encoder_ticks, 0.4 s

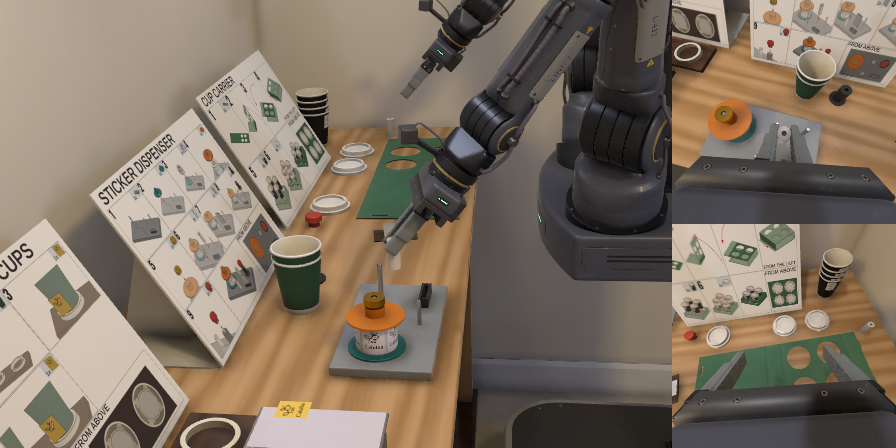R joints -79 28 -103 132 78 19 95, 434 -290 998, 67 -6 -74, -9 -100 0, 110. L joints 60 4 30 135 14 -6 137, 398 373 928, 63 11 -77, 17 -99 -1, 17. Torso joints 492. Base. Camera 237 1505 1444, 19 -90 -39, -98 -18 -7
1147,2367,871,3550,2934,2265,3132,110,2730,2096,2388,3583,2206,1981,3603,17,492,0,0,2048

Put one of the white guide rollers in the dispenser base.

1147,2367,871,3550,2934,2264,3131,110,2855,2140,2466,3584,2066,1948,3692,0,492,0,0,2048
